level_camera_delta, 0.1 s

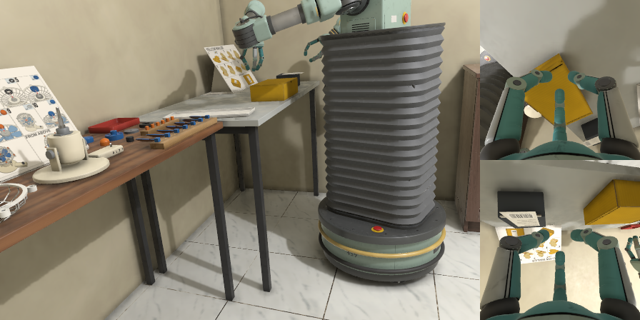R 363 110 2057, -77 63 11, -48 -47 -74, 40, tips 0 -28 147, 24 14 146, -24 14 146. L 49 112 1756, -11 99 5, -91 -12 39, 30, tips 0 23 147, 20 -11 146, -19 -12 146. Base. Camera 1029, -3 30 95, 100 10 0

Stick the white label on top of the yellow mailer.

R524506525552483496501t500500500i500500500m499500500 L500500500500500500501t500500500i500500500m500500500 B500500500
